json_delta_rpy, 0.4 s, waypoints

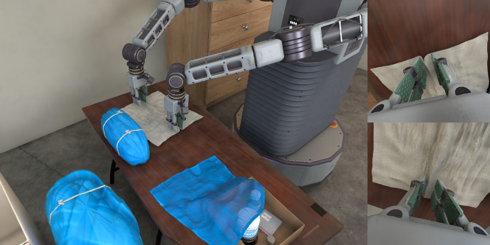R 677 -397 20, 0 0 -100, 99 11 0, 24. L 657 -150 21, 1 -5 -100, 100 10 0, 24. Camera 1156 531 724, -48 -61 -63, -78 62 0

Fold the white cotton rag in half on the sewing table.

{"right": {"position": {"x": -0.4, "y": -0.6, "z": -3.1}, "rotation": {"roll": 0.1, "pitch": 0.0, "yaw": 0.0}, "grip": 0.13}, "left": {"position": {"x": 0.4, "y": -0.1, "z": -1.4}, "rotation": {"roll": -0.3, "pitch": 0.4, "yaw": 0.0}, "grip": 0.13}}
